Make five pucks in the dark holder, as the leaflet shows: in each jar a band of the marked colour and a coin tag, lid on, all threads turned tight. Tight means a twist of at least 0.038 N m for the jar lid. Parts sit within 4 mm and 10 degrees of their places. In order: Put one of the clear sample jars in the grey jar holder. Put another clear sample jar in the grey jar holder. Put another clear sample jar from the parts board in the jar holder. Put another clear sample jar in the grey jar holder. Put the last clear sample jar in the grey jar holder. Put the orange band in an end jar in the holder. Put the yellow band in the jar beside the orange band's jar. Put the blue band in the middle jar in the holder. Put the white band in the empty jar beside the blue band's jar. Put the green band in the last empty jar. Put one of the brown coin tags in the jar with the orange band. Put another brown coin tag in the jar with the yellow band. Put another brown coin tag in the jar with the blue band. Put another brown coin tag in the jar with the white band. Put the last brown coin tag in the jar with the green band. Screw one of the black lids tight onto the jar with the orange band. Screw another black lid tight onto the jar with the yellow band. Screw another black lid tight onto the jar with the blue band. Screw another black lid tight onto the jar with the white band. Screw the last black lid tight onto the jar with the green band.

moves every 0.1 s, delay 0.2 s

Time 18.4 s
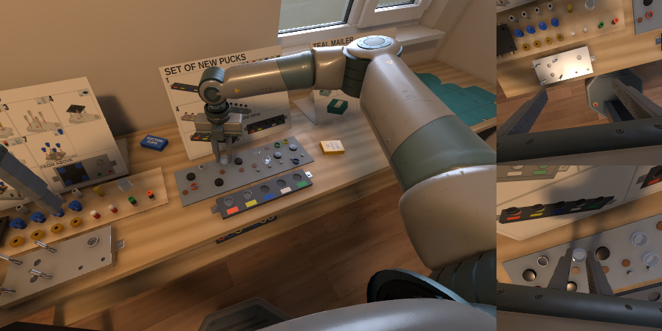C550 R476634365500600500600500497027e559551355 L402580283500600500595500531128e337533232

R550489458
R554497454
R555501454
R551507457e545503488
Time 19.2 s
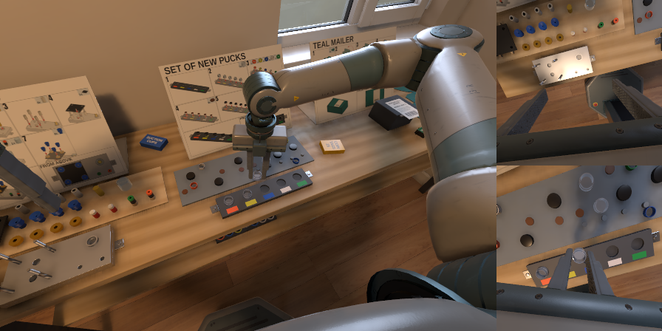C550 R505629341500600501600500497027e588547350 L402580283500600500595500531128e337533233

R503506497
hold
hold
hold
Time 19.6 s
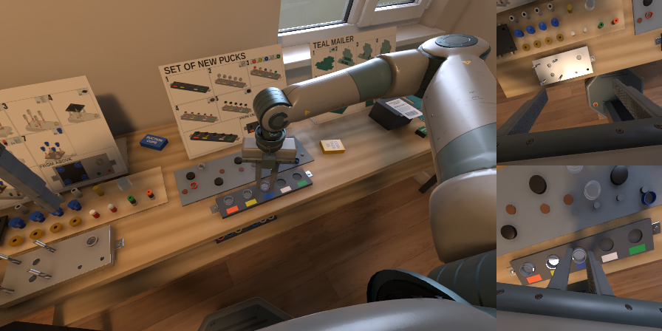C550 R509634338500600500600500497027e591549349 L402579283500600500595500531128e337533233

hold
R501501499
R501503499
R501504499
R500504499
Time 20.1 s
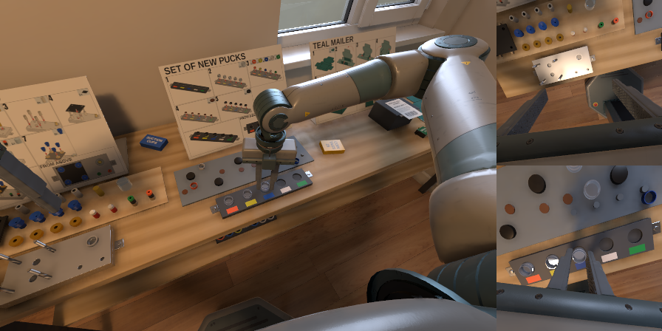C550 R509634338500600500600500497027e591550349 L402579283500600500595500531128e337533233

hold
hold
hold
hold
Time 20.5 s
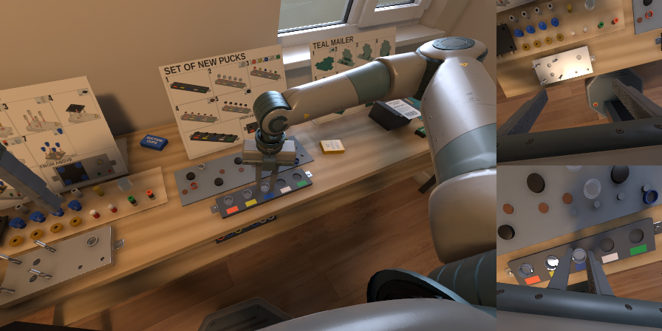C550 R509635338500600500600500497027e591550349 L402579283500600500595500531128e337533233

R501501500
R501503500
hold
R501502499500500500510
R500500499500500500508
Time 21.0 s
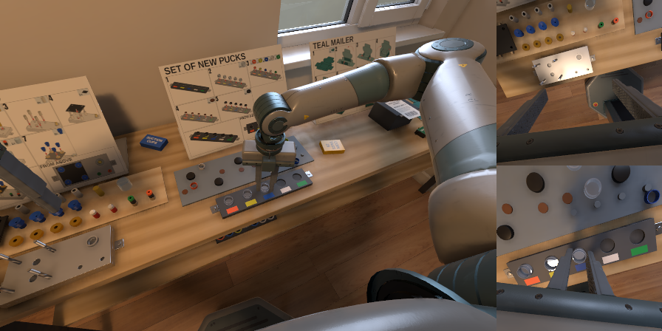C550 R509636338500600500600500497027e591551349 L402579283500600500595500531128e337533233

hold
hold
hold
hold
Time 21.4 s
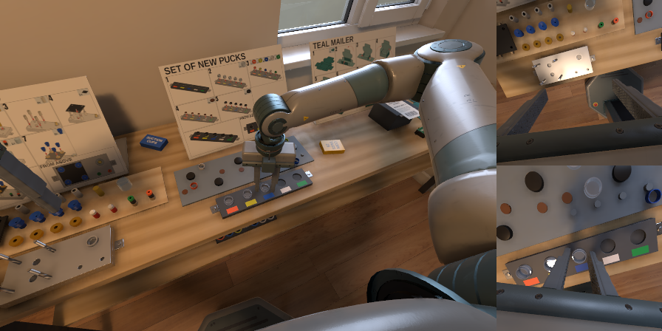C550 R509637337500600500600500497035e591551349 L402579283500600500595500531128e337533233

R501491500
R501482502
R499476515
R496477529500500500503
R493484546
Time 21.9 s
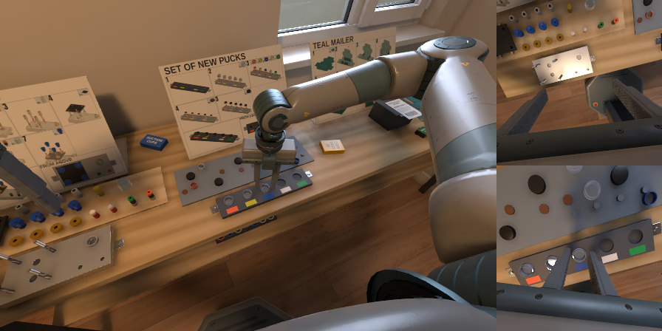C550 R509634338500600500600500497035e591550349 L402579283500600500595500531128e337533233

R491492556e489495504
R491497561e486497505
R491499562
R492500557
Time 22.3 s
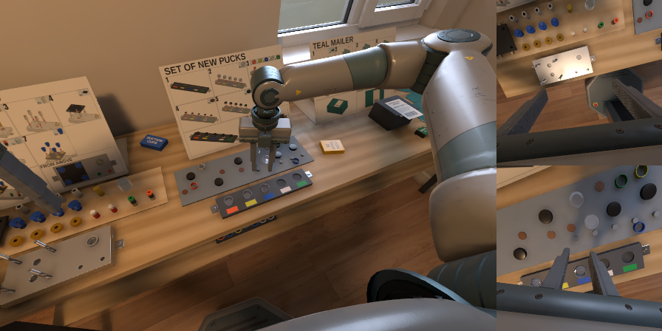C550 R506629354500600499600500497038e590547349 L402580283500600500595500531128e337533233

R493502549
R495507535
R497511522
R499509511
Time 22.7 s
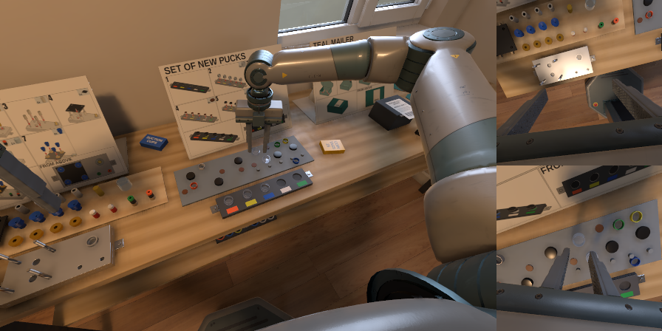C550 R503629372500600499600500497038e585547351 L402579283500600500595500531128e337533233

hold
hold
hold
R501505499
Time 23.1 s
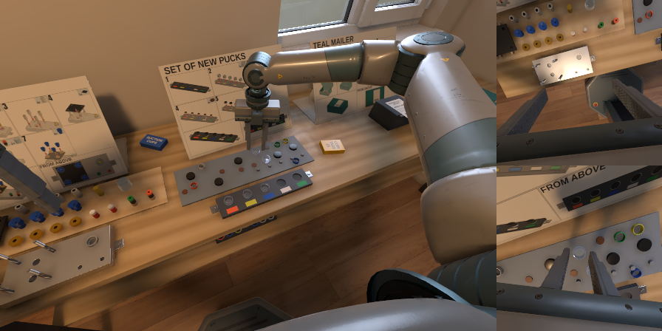C550 R502632376500600499600500497038e582549352 L402579283500600500595500531128e337533232

R501510499
R501513499
R501511500
R501507500
hold
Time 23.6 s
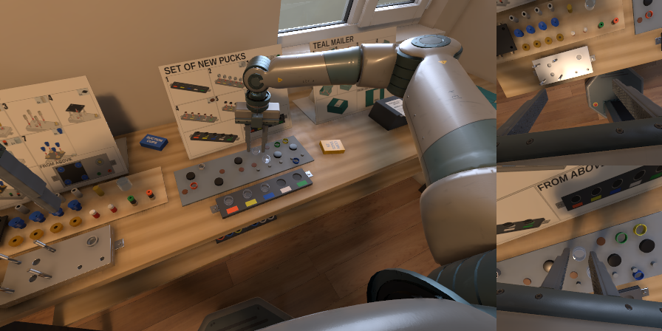C550 R502635376500600500600500497038e582551352 L402579283500600500595500531128e337533232

hold
hold
R501499499500500500479
hold
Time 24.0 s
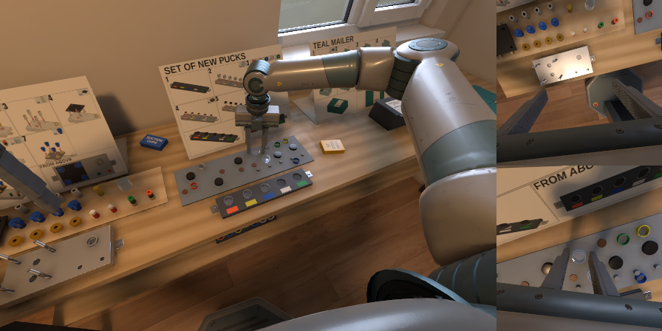C550 R502637377500600500600500497038e582552352 L402579283500600500595500531128e337533233

hold
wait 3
R500490499
R502481497
R508473486
